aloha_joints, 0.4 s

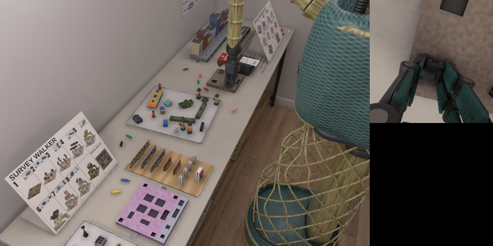R joints 117 18 -10 118 -19 2 7, 537 -401 43, 0 0 -100, -14 -99 1, 29. Torso joints 797. Base. Camera 292 1290 1188, 23 -72 -66, -95 -30 1
[2.039, 0.308, -0.174, 2.059, -0.325, 0.043, 0.118, 0.26, 0.797, 0.000, 0.000, 0.000]

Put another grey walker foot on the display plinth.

[2.038, 0.305, -0.174, 2.059, -0.324, 0.045, 0.119, 0.36, 0.796, 0.000, 0.000, 0.000]
